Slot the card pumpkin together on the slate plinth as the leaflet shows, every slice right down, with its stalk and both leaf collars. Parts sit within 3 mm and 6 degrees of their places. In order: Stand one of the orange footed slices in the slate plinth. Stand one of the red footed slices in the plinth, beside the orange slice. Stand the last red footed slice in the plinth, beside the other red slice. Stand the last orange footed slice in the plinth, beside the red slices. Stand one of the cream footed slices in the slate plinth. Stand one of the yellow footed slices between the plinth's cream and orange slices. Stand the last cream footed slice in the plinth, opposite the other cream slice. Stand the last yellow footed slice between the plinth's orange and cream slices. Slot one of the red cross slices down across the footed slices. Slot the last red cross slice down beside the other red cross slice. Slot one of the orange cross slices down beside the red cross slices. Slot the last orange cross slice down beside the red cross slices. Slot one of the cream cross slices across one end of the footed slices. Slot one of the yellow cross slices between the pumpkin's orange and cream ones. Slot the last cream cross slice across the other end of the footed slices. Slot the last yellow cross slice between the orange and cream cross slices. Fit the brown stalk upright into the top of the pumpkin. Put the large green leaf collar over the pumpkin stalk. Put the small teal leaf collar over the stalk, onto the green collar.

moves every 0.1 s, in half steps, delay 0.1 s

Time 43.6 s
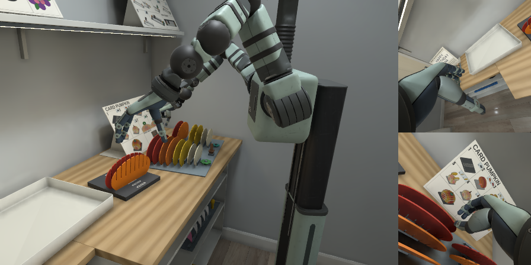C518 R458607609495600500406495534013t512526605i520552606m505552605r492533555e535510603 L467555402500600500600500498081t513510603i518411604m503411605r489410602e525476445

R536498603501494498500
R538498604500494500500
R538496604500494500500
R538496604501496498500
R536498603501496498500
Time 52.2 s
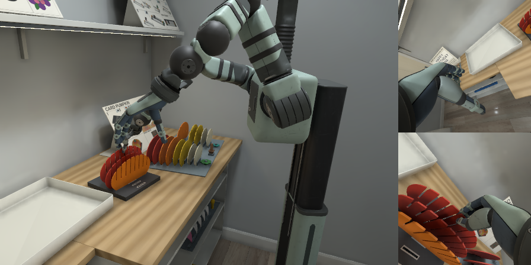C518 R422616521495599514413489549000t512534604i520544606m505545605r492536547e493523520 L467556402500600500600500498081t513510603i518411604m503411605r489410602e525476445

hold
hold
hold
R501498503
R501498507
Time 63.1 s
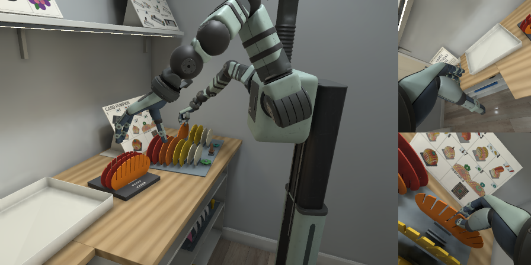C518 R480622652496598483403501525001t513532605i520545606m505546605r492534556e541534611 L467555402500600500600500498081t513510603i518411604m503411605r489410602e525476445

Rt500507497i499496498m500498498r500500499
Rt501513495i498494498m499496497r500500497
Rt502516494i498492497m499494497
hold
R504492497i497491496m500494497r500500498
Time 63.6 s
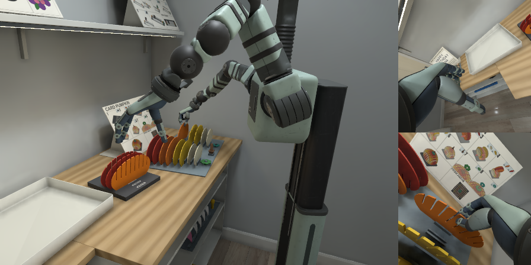C518 R480623652496598483403501526000t513533604i521544606m505545605r492534553e541534611 L467555402500600500600499498081t513510603i518411604m503411605r489410602e525476445

R502478496r500500498
R502460496r500500498
R502436496
R504420497r500500498
R504410497
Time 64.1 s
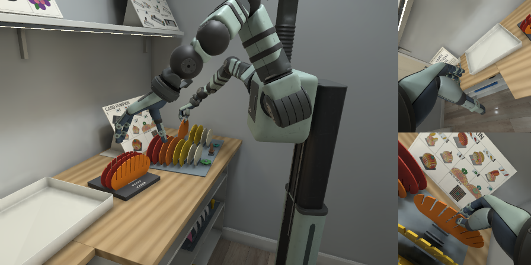C518 R480615652496598483403501526000t513533604i519543605m505544605r492534551e541527610 L467555402500600500600499498081t513510603i518411604m503411605r489410602e525476445

R504406497
R502406496t502515494i499492497r500501498e514444485
R504410497
R504426497
R501444498
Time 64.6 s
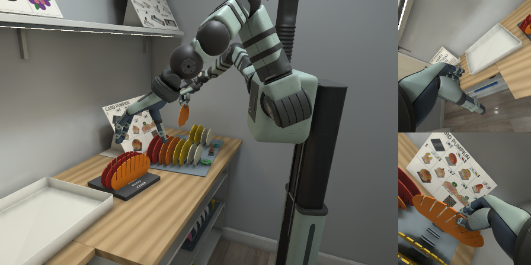C518 R480590652496599483403501526000t513533604i521543606m505544605r492535548e545509605 L467555402501600500600499498081t513510603i518411604m503411605r489410602e525476445

R501468498r500501499
hold
hold
hold
R475498488499504502500
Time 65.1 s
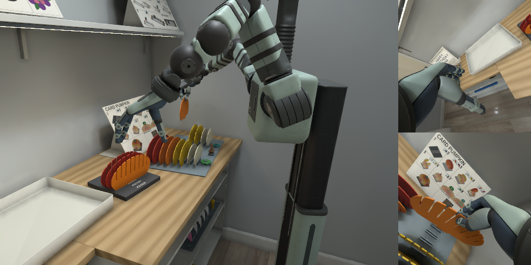C518 R480584652496598483403501526000t513533604i521543606m505545605r492536547e545507605 L467555402500600500600499498081t513510603i518411604m503411605r489410602e525476445

R444498477501506503500
R419496464504508502500
R409498455504510502500
R407498445501512503500
R411496436501512503500
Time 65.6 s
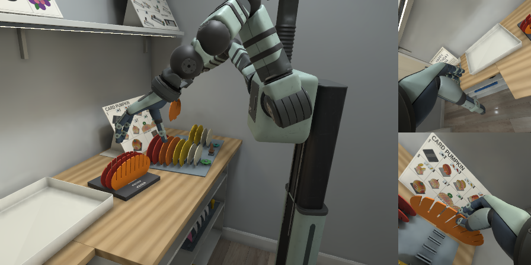C518 R462585645494599485405499532000t513533604i521543606m505545605r492536547e534507600 L467556402501600500600499498081t513510603i518411604m503411605r489410602e525476445

R420496427503512504500
R427496417504510502500
R438496409504510502500
R446496402503510504500
R456498395503510504500
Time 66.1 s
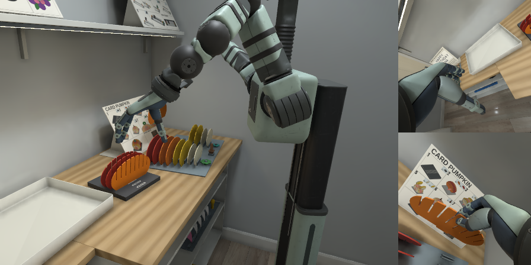C518 R441584624491599487409497542000t513533604i521543605m505545605r492536547e521501588 L467555402500600500600500498081t513510603i518411604m503411605r489410602e525476445

R463498395504508502500
R469496391502506501500
R474496391502506501500
R476498390502508501500
R479498389502506501500
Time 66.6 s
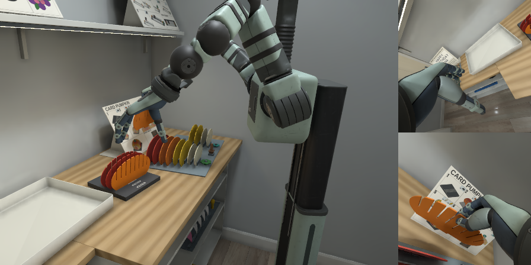C518 R432584596488599490412494548000t513533604i521543605m505545605r492536547e514494572 L467555402500600500600500498081t513510603i518411604m503411605r489410602e525476445

R480498387502506501500
R482498388502506501500
R484498389t503515494i497491496
R483498391500504500500
R483500391500506500500
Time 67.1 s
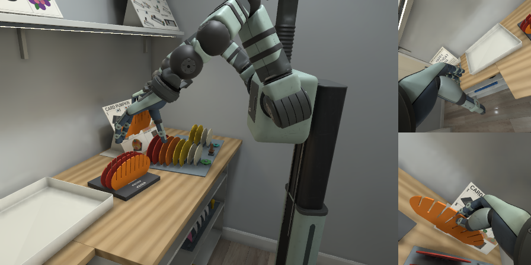C518 R426584567487599492415493552000t513533604i521543605m505545605r492536547e507492554 L467556402501600500600499498081t513510603i518411604m503411605r489410602e525476445

R481498390502506501500
R479498389
R478498391502504501500
R479500394
R481506399500504500500
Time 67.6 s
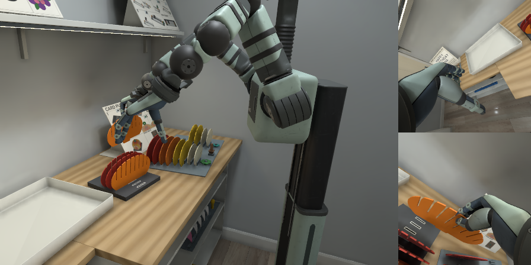C518 R420584538486599494417492556000t513533604i521543605m505545605r492536547e503496533 L467556402500600500600499498081t513510603i518411604m503411605r489410602e525476445

R485532423
R489562454
R494582486499500502500
R498588504
R502588510
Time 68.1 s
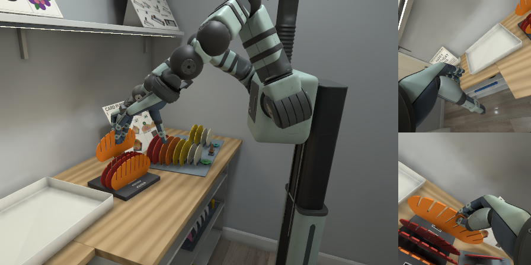C518 R416598523486599494418492557000t513533604i521543605m505545605r492536547e496510525 L467556402500600500600500498081t513510603i518411604m503411605r489410602e525476445

R503584508
R502570505
R503550504t504516493
R501526503
hold
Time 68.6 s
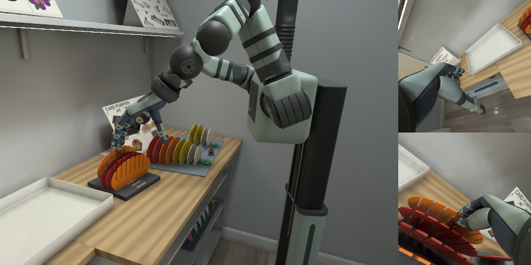C518 R416617525486599494418492557000t513533604i521543605m505545605r492536547e492522525 L467556402500600500600500498081t513510603i518411604m503411605r489410602e526476445

hold
R504498502
hold
hold
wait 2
R502498505
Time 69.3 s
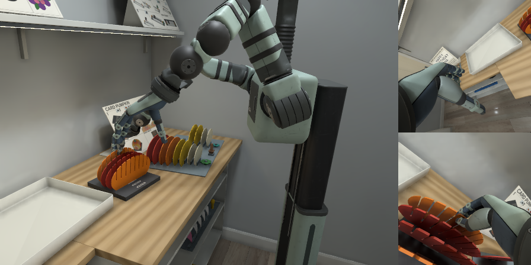C518 R416617525486599494418491557000t513533604i521543605m505545605r492536547e492522525 L467556402500600500600500498081t513510603i518411604m503411605r489410602e525476445

hold
hold
R504498502t504515494i496490496
hold
hold
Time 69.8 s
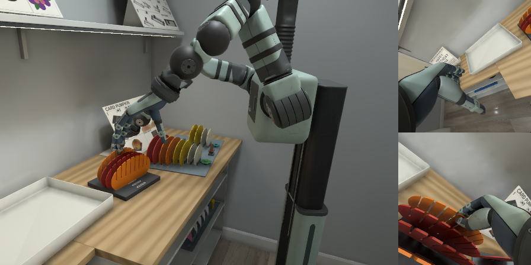C518 R416617525486599494418492557000t514533604i521543606m505545605r492536547e492522525 L467556402501600500600499498081t513510603i518411604m503411605r489410602e525476445

R500500504
R498502508
R499504506
R501502503
R502500501
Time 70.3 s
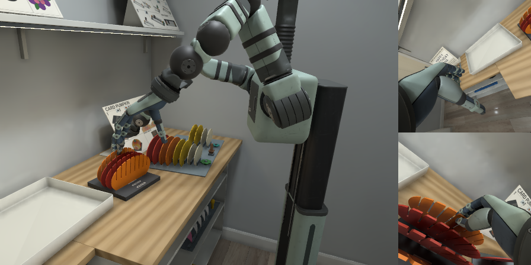C518 R416618526486599494418492557000t514533604i521543606m505545605r492536547e492523526 L467556402501600500600499498081t513510603i518411604m503411605r489410602e525476445

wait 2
R504500502
R504502502
R502504501
R502502501
hold
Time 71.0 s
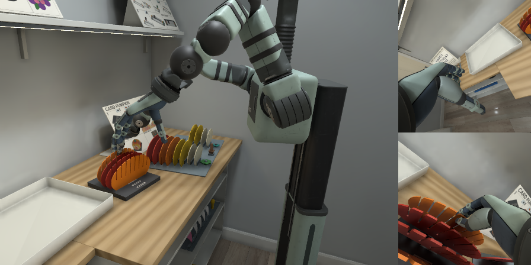C518 R415619526485599494418491557000t514533604i521543606m505545605r492536547e492524525 L467556402500600500600500498081t513510603i518411604m503411605r489410602e525476445

R504502502
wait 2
R500498500
R498496499
hold
Rm500495498
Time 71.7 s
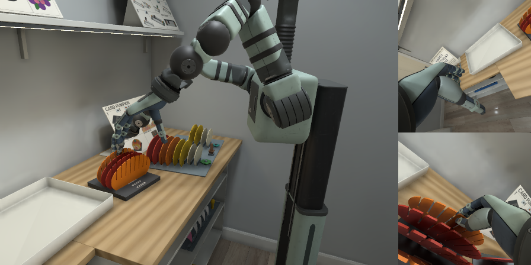C518 R415619526486599494418492557000t514533604i521543606m505545605r492536547e492524525 L467556402501600500600499498081t513510603i518411604m503411605r489410602e525476445

hold
R504498502
R502502501
R502504501
hold
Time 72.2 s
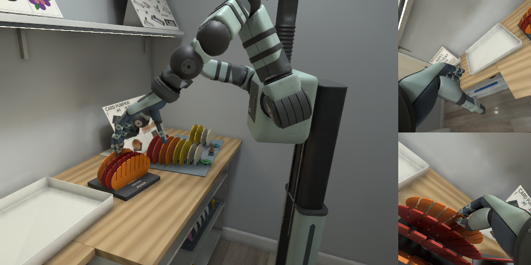C518 R415619526486599494418491557000t514533604i521543606m506545605r492536547e492524525 L467556402500600500600500498081t513510603i518411604m503411605r489410602e525476445

hold
R504498502
R504496500502502501500
R505494498504506504500
R509494496508512506500e502512483
R512496495506510505500e498514490
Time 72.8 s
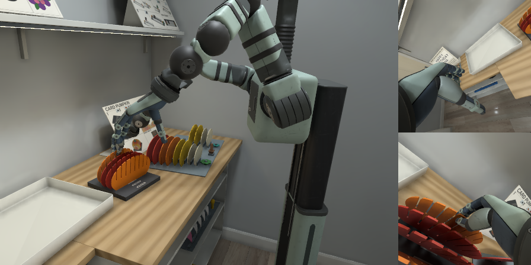C518 R415618526484599497420489559000t514533604i521543606m506545605r492536547e492525523 L467556402501600500600499498081t513510603i518411604m503411605r489410602e525476445

R508498497504506504500e498512499
hold
hold
hold
hold
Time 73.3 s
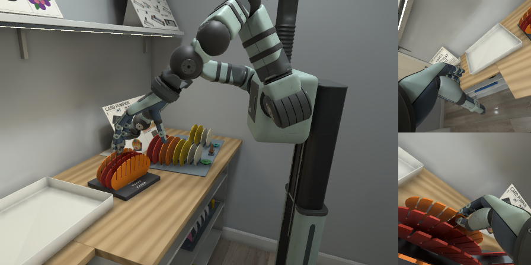C518 R416618525481598500423485562000t514533604i521543606m506545605r492536547e492526523 L467556402500600500600499498081t513510603i518411604m503411605r489410602e525476445

hold
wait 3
R502500501
R502502501
R504504502
hold
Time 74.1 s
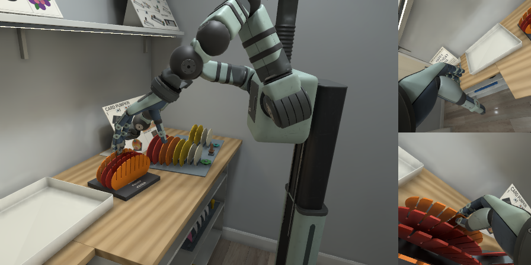C518 R416619525481598500423485562000t514533604i521543606m506545605r492536547e492526523 L467556402500600500600500498081t513510603i518411604m503411605r489410602e525476445

R504502502
hold
Rm499494497
hold
R504498502
R503496504
hold
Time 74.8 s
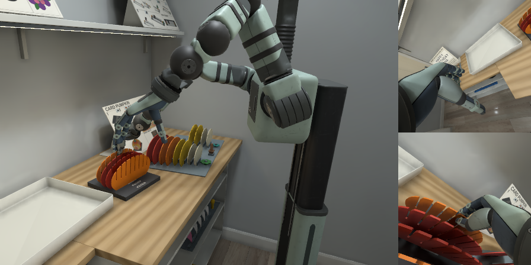C518 R416619525481598500423485562000t514533604i521543606m506545605r492536547e492526523 L467556402500600500600500498081t513510603i518411604m503411605r489410602e525476445

R501496503
hold
R504498502
R504502502
R502504501
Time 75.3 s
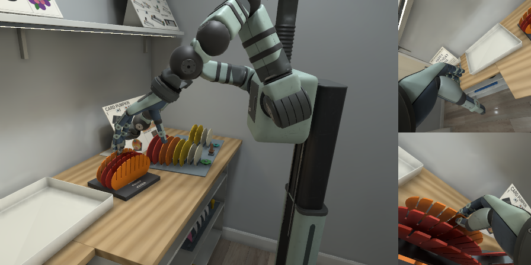C518 R416618525481598500423485562000t514533604i521543606m506545605r492536547e492526523 L467556402500600500600500498081t513510603i518411604m503411605r489410602e525476445

hold
hold
R502500501
R502496501
hold
R502498501
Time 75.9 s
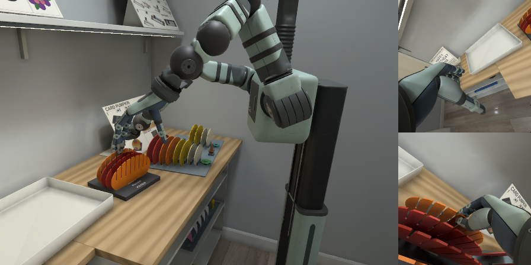C518 R416618525481598500423485562000t514533604i521543606m506545605r492536547e492526523 L467556402501600500600499498081t513510603i518411604m503411605r489410602e525476445

hold
hold
R502502501
R502504501
hold
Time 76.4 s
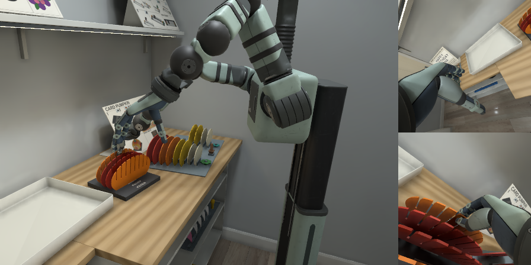C518 R416619525481598500423485562000t514533604i521543606m506545605r492536547e491527523 L467556402500600500600500498081t513510603i518411604m503411605r489410602e525476445

hold
R504498502
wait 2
R506504505496500503500
R509508509494500504500
R509508509494500504500
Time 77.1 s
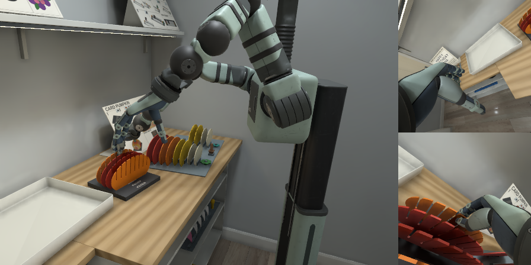C518 R416620526480598499423485562000t514533604i521543606m506545605r492536547e491527524 L467556402500600500600500498081t513510603i518411604m503411605r489410602e525476445

R506504505495500502500
hold
hold
hold
Rt502508497i498495498m499497498
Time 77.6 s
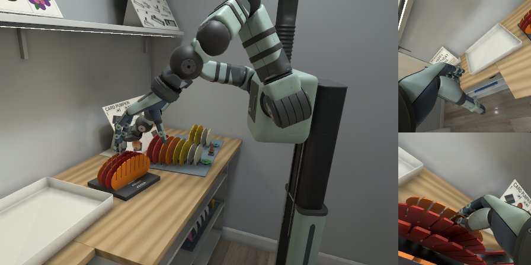C518 R417621526479598496423486562000t514533604i521543606m506545605r492536547e491526526 L467556402500600500600500498081t513510603i518411604m503411605r489410602e525476445

Rt501500500i500499500m500499500
R504498502t500499500i500501500m500501500
hold
Rt500499500i500503501m500501500
R501498503i500503500m500502500
Rt500496500i501506500m500505500
